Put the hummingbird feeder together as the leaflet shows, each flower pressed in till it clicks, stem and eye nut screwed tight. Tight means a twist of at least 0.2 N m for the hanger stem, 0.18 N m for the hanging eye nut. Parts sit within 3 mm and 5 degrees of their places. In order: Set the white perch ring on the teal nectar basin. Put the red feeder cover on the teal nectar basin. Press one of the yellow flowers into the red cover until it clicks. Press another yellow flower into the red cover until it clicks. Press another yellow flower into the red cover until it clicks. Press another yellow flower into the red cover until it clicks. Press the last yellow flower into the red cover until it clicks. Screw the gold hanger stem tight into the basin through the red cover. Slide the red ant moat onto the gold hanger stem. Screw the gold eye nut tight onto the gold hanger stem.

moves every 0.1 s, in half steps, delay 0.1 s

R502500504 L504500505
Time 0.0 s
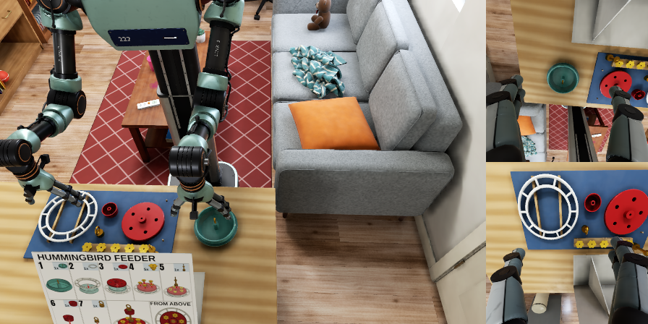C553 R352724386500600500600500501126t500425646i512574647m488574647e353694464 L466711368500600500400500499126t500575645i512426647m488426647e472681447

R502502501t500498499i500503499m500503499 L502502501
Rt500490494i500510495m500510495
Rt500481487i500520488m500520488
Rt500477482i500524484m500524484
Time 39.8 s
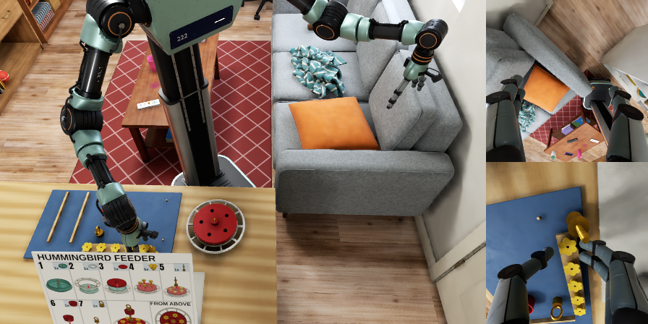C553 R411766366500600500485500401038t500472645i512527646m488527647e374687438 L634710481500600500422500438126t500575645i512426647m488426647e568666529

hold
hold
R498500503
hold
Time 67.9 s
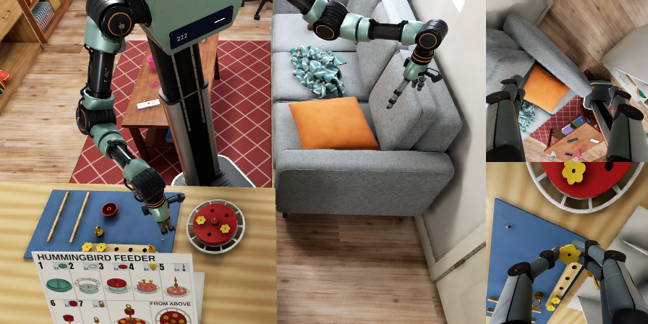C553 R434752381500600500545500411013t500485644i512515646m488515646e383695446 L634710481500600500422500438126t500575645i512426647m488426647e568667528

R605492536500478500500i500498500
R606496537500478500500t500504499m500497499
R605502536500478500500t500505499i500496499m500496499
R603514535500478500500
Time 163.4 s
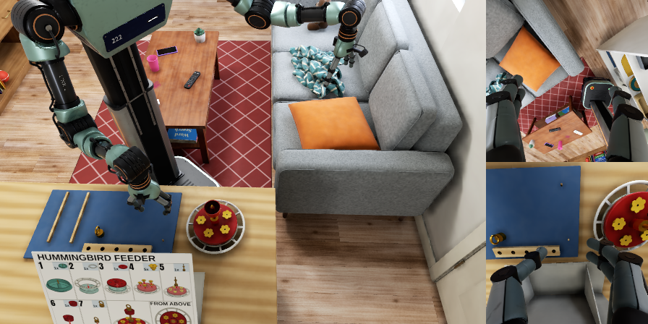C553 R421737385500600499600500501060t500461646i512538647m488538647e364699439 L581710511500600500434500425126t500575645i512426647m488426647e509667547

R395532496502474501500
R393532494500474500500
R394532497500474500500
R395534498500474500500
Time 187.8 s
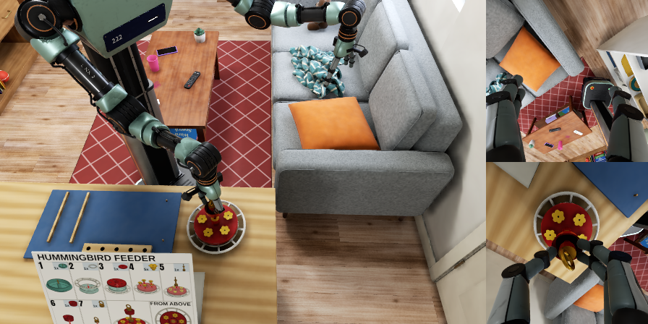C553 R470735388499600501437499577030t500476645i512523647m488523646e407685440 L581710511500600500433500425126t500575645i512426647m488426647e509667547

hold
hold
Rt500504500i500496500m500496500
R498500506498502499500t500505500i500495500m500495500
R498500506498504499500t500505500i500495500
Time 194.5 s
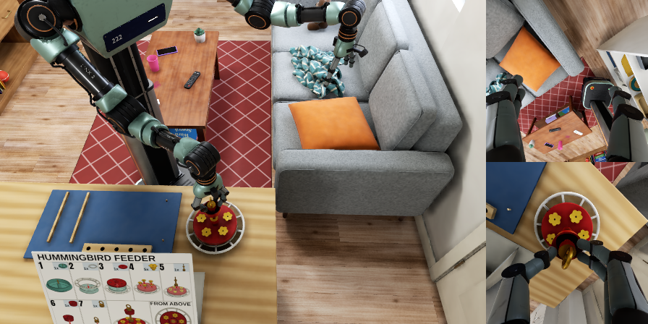C553 R470735388499600500574500567030t500476645i512523646m488523646e407686441 L581710511500600500433500425126t500575645i512426647m488426647e509667547

hold
R498500506500496500500
hold
Rt500504500i500496500m500496500
Rt500512500i500489500m500488500
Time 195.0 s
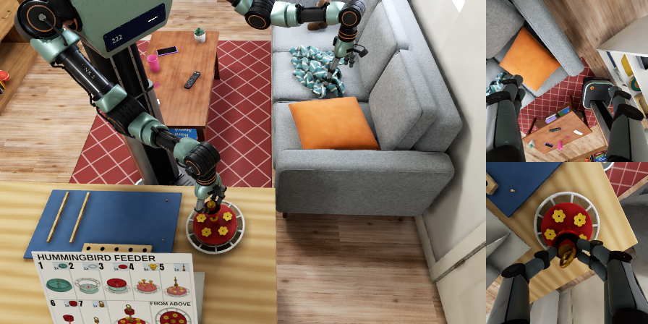C553 R470735388499600501560500580030t500476645i512523646m488523646e407686441 L581710511500600500433500425126t500575645i512426647m488426647e509667547

Rt500511500i500489500
Rt500504498i500498499m500498499
R498504506t500513493i500491495m500493496
R498508506t500522487i500484492m500486492
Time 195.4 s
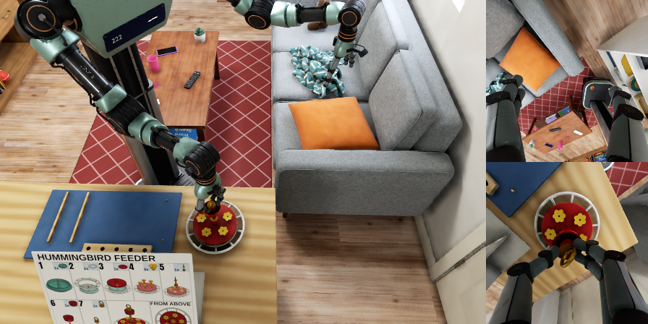C553 R469735387500600500560500580020t500481646i512518647m488517647e407686440 L581710511500600500433500425126t500575645i512426647m488426647e509667547

R500510507t500523488i500483493m500484493
R500510507t500524488i500481492m500483493
R500512507t500524489i500481493
hold
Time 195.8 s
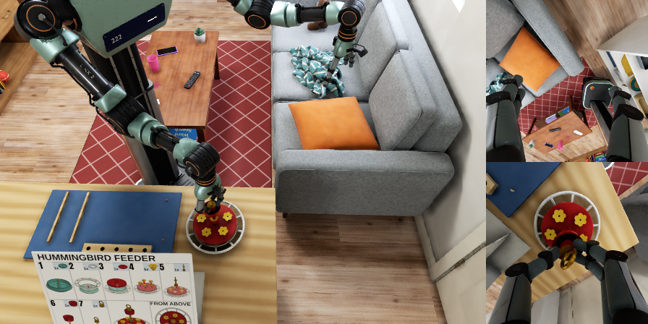C553 R469736387500600500560500580017t500483644i512517645m488516645e407686440 L581709511500600500434500425126t500575645i512426647m488426647e509667547

R500512507
R500514507
R500514507500504500500
R500514507500532500500
R499514509500562500500
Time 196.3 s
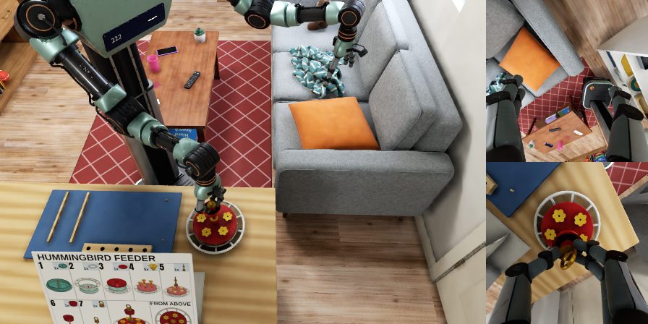C553 R469736387500600500561500579017t500483644i512517645m488516645e407686440 L581710511500600500434500425126t500575645i512426647m488426647e509667547

R499512509500578503500
R499514509500582503500
R499514509500582500500
R499512509500580500500
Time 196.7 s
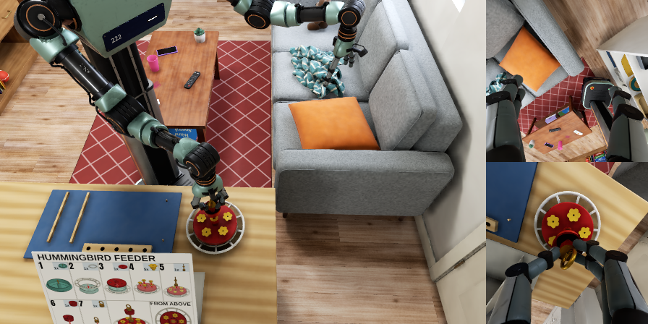C553 R469736388500600500592500538017t500482644i512517645m488516645e407686440 L581710511500600500434500425126t500575645i512426647m488426647e509667547

R500512510502580501500
R501514508502580501500
R500514510500576500500
R500512510499566502500
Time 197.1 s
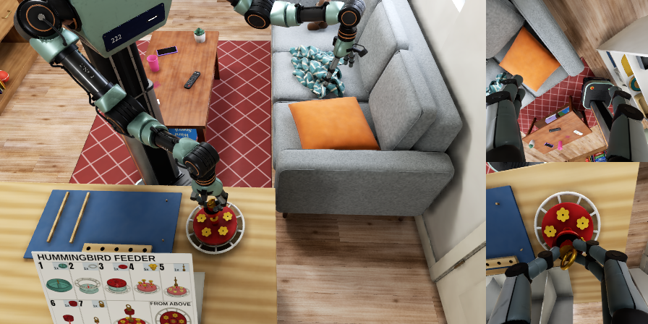C553 R469736388500600500598500481017t500482644i512516645m488516645e407686441 L581709511500600500434500425126t500575645i512426647m488426647e509667547

R501512508500556503500
R501512508502554501500
R501514508500554500500
R501514508500554500500
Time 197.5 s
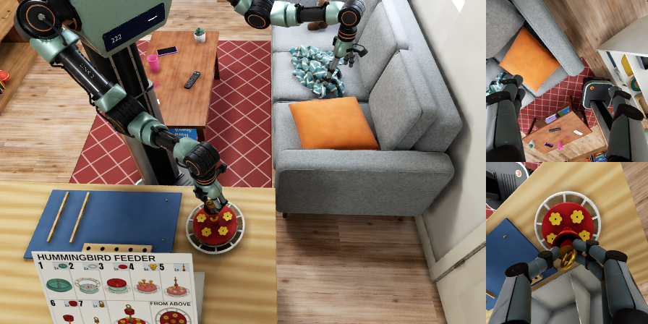C553 R469736388500600500580500439017t500482644i512516645m488516645e407686441 L581710511500600500434500425126t500575645i512426647m488426647e509667547

R501512508500554500500
R501512508502554501500
R501514508502554501500
R501514508500556500500
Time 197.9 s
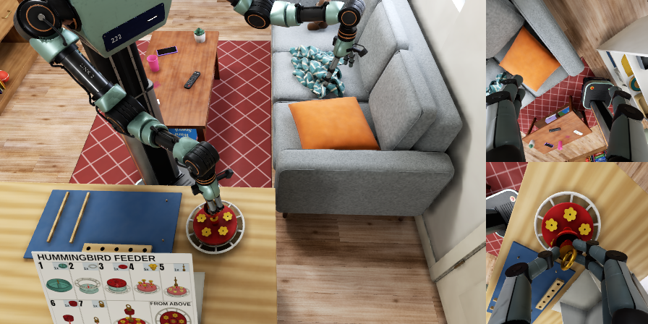C553 R469736388500600500550500413017t500483644i512516645m488516645e407686441 L581710511500600500434500425126t500575645i512426647m488426647e509667547

R501512508499554502500
R503512507500554503500
R503512507502554501500
R503512507500556500500
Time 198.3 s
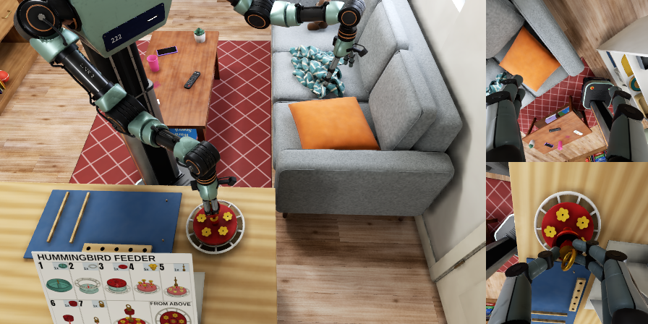C553 R470736388500600500512500401017t500482644i512516645m488516645e407686441 L581709511500600500434500425126t500575645i512426647m488426647e509667547

R500512507500546500500i500485495m500482494
R497514508502532501500
R496514509502522501500i500488496m500479493
R494512508502520501500
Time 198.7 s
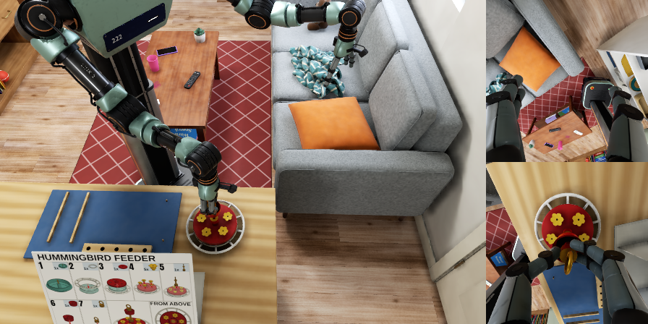C553 R471736388500600499479500402015t500483644i512512644m488519646e407686441 L581710511500600500434500425126t500575645i512426647m488426647e509667547

R494514508502518501500
R494514508502518501500m500478491
R494514508502520501500
R494514508502520501500
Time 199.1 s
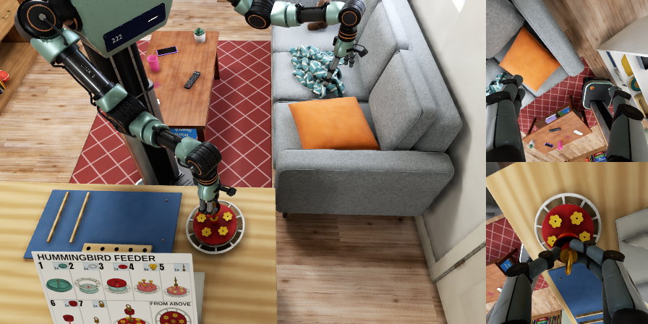C553 R471736388500600499466500406015t500483644i512512644m488519646e407686441 L581710511500600500434500425126t500575645i512426647m488426647e509667547

R494514508502518501500
R493514510502518501500i500491496m500477491
R493514510502520501500
R493516510502520501500
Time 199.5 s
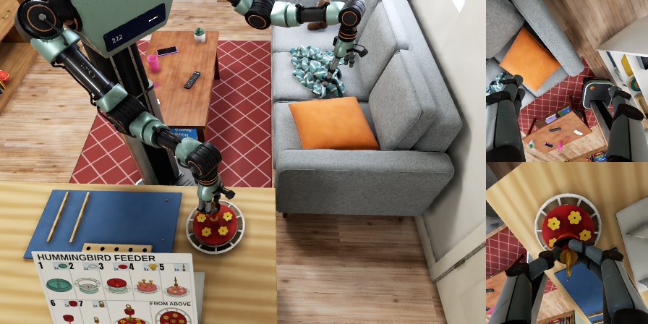C553 R471736388500600499454500411014t500484644i512510644m488520646e407686441 L581710511500600500434500425126t500575645i512426647m488426647e509667547

R493514510502528501500i500494498m500476490
R495514511502542501500
R495514511502552501500
R495514511502554501500t500521490m500473489
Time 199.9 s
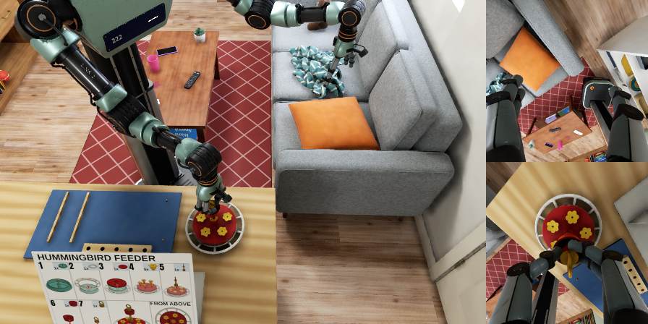C553 R471737387500600499435500424013t500485644i512510643m488521646e407686441 L581710511500600500433500425126t500575645i512426647m488426647e509667547

R496514512502554501500
R496514512502556501500
R499512512502546501500t500519491i500497500m500471489
R499514512502532501500
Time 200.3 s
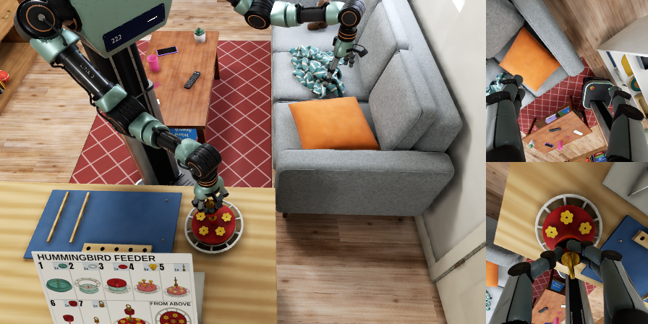C553 R470737387500600499411499455011t500487643i512508643m488522646e407685441 L581710511500600500433500425126t500575645i512426647m488426647e509667547

R500514510501522498500t500518491m500470488
R500514507501520498500
R499500504500494500500i500498499m500473490
hold
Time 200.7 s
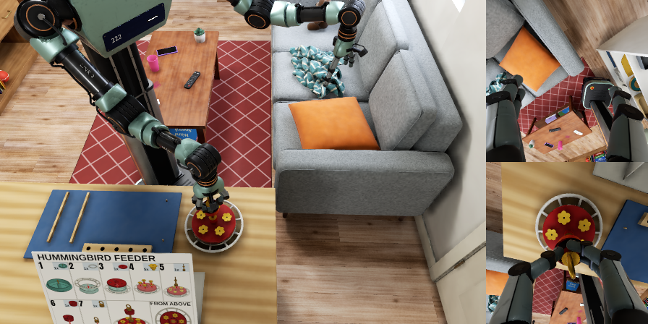C553 R470737388500600500404500472011t500487643i512507643m488523646e407685440 L581710511500600500434500425126t500575645i512426647m488426647e509667547

R501502506m500469487
hold
hold
R496498505500500500500
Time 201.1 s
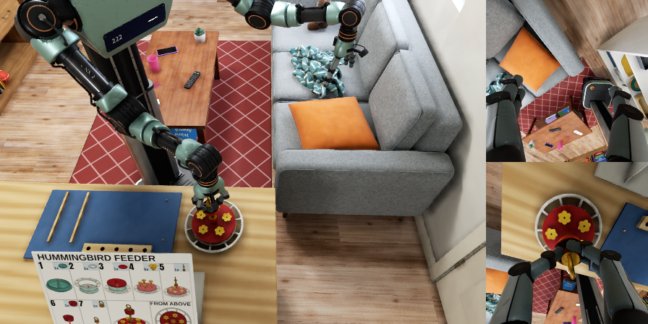C553 R470737387499600500406499466011t500487643i512507643m488523646e407685440 L581710511500600500433500425126t500575645i512426647m488426647e509667547

Ri500499500m500469486
hold
hold
R500500507498498499500t500516492m500475490
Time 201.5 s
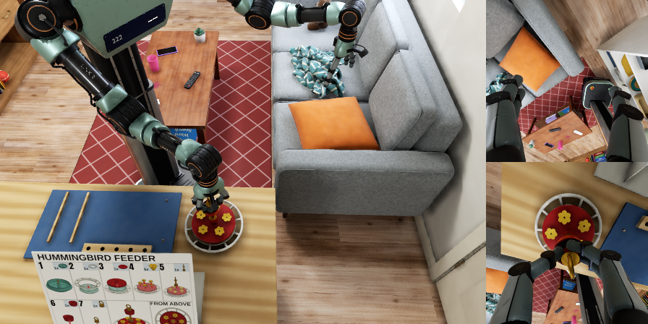C553 R470737387499600500406499466011t500487643i512507643m488522646e407685440 L581710511500600500434500425126t500575645i512426647m488426647e509667547

R501502506t500508497i500499500m500487496
Rt500499500i500501500m500500501
Rt500498500i500502500m500501500
Rt500497500i500503500m500502500
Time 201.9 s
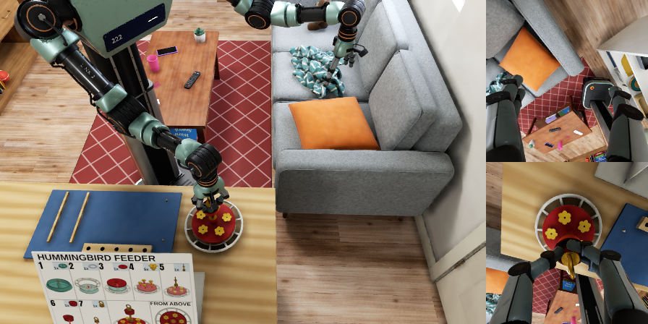C553 R470737387499600500406499466012t500486643i512508644m488523647e407685440 L581710511500600500434500425126t500575645i512426647m488426647e509667548

Rt500495500i500505500m500504500
Rt500488502i500515502m500508500
Rt500484502i500520502m500510500
R496504509500502500500t500484503i500518503m500510501
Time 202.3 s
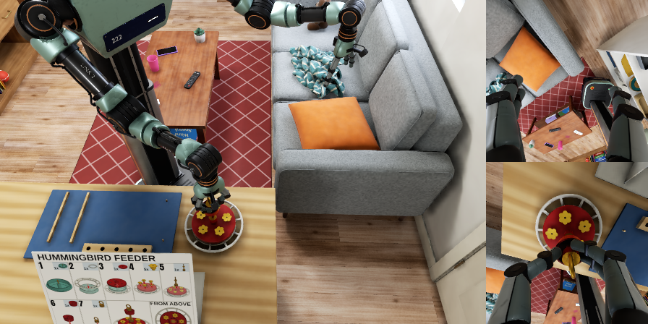C553 R470737387499600500406499466024t500481643i512517644m488527646e407685440 L581710511500600500434500425126t500575645i512426647m488426647e509667547

R492504511t500491502i500509502m500509501
R489504515t500499501i500505502m500508501
R489506515499496502500t500503500m500509501
R492504511500484500500
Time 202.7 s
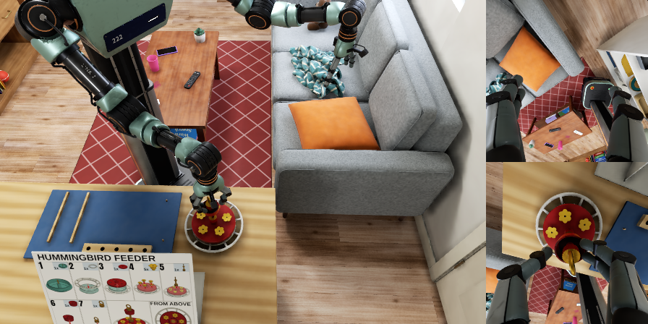C553 R470736389499600500406499467043t500470646i512527646m488533646e407686441 L581710511500600500433500425126t500575645i512426647m488426647e509667547

R496502509500472500500m500498500
R497502508500468500500i500503502m500492500
R500500507502466501500m500491500
R498498506502464501500m500493500
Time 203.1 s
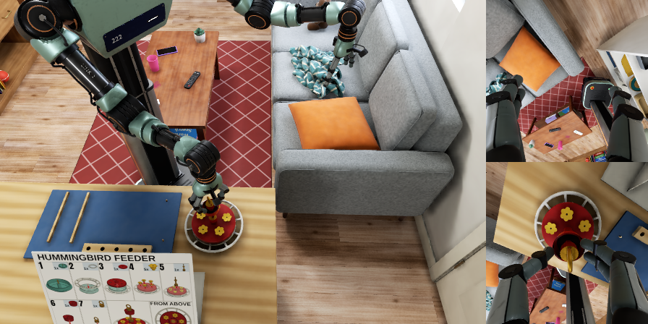C553 R469736389499600499414499449041t500472646i512528647m488532647e406687443 L581710511500600500434500425126t500575645i512426647m488426647e509667547

R498498506500464500500
R499498504500466500500
R498496506500466500500i500498499
R498496506500466500500i500497499
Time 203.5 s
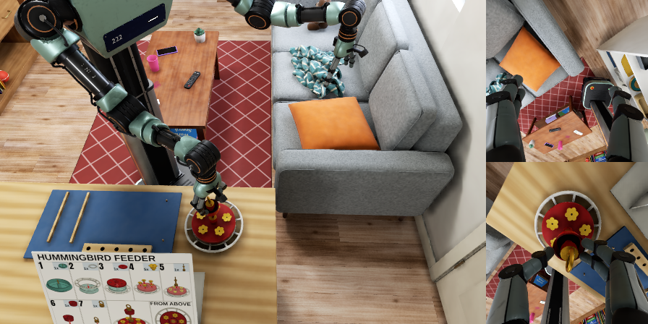C553 R469736389499600500430499429040t500472646i512530648m488527647e407687442 L581710511500600500433500425126t500575645i512426647m488426647e509667547

R498496506500468500500 L497502508
R500498507500480500500
hold
R499500504500498500500
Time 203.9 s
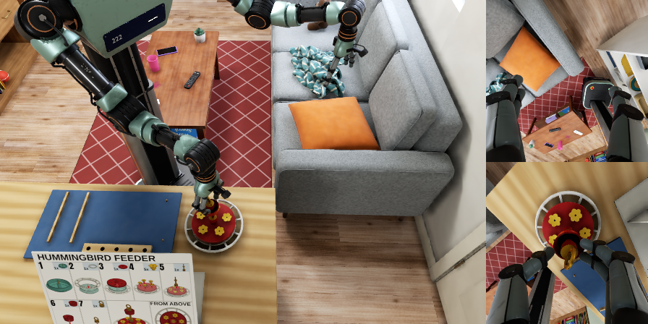C553 R469735390499600500444499417038t500472646i512527647m488527647e407687443 L581710511500600500433500425126t500575645i512426647m488426647e509667548

hold
hold
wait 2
Rt500509500i500491500m500491500
Rt500512500i500487500m500488500
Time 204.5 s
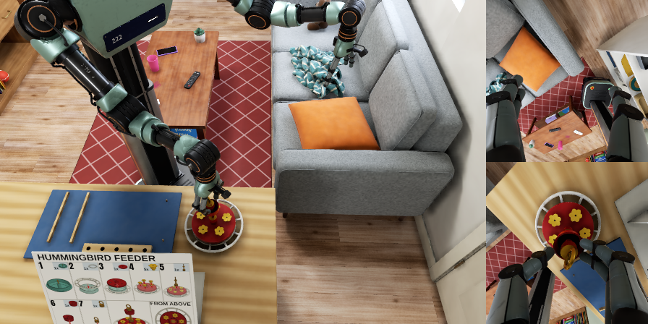C553 R469735389499600500444499417038t500472646i512527647m488527647e407687442 L581710511500600500433500425126t500575645i512426647m488426647e509667548

Rt500512500i500487500m500487500
Rt500502499i500498499m500498499
Rt500508496i500494497m500493497
R500506507t500518490i500487493m500486493
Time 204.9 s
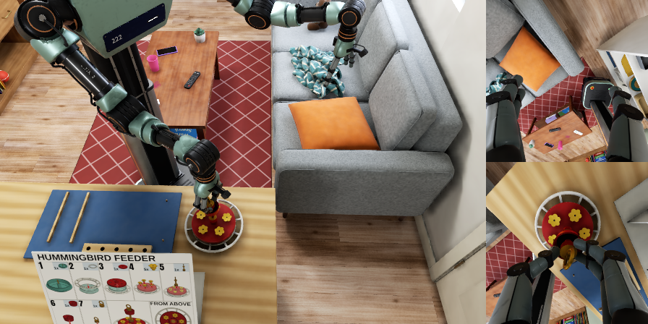C553 R469735389499600500444499417021t500481646i512518647m488519647e407687442 L581710511500600500433500425126t500575645i512426647m488426647e509667547

R500508507t500524488i500482492m500481492
R500510507t500522489
R498512506t500523489i500481493m500480492
hold
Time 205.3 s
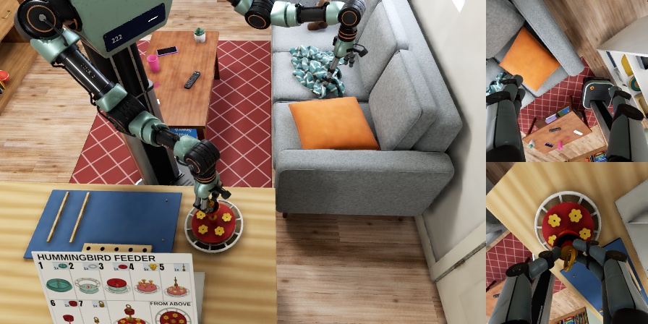C553 R469736389499600500444499417017t500484644i512517646m488518646e406687442 L581709511500600500433500425126t500575645i512426647m488426647e509667547

Rt500522490
R498512506
R498512506500512500500
R498512506500534500500
R498512506500548500500
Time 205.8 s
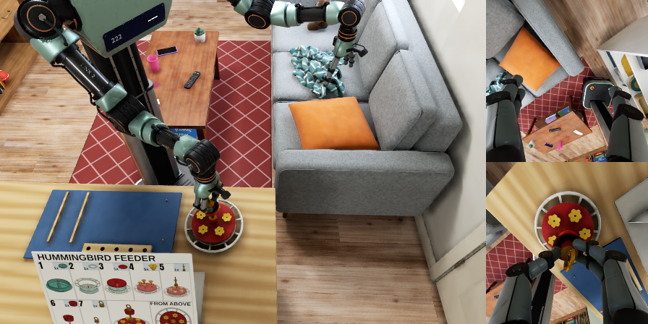C553 R469736389499600499441499419017t500484644i512516646m488518646e406687442 L581710511500600500434500425126t500575645i512426647m488426647e509667547

R500512507500554500500
R500510507502548501500t500523489i500484494
R497510510502532501500
R497510510500522500500i500488495m500478491
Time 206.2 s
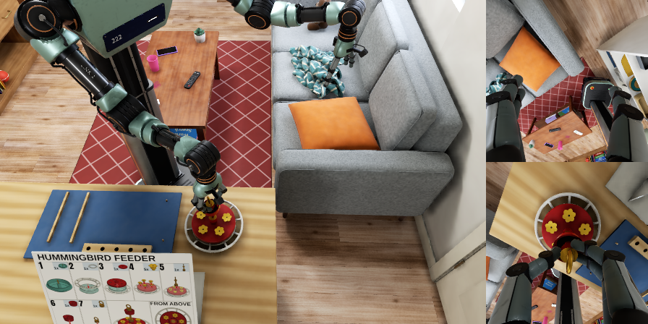C553 R469736389499600499417499444016t500484644i512513645m488519646e407686442 L581710511500600500433500425126t500575645i512426647m488426647e509667547

R497512510500520500500
R497512510502520501500
R497510510502518501500
R497510510501518498500i500490497m500476491
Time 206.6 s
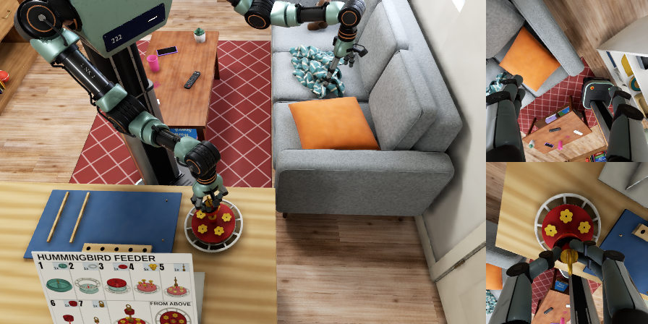C553 R469736388499600499410499457015t500484644i512512644m488520646e407686442 L581709511500600500434500425126t500575645i512426647m488426647e509667547

R497512510501518498500
R499512512500518500500
R499512512500520500500
R499510512502520501500i500492497m500474490
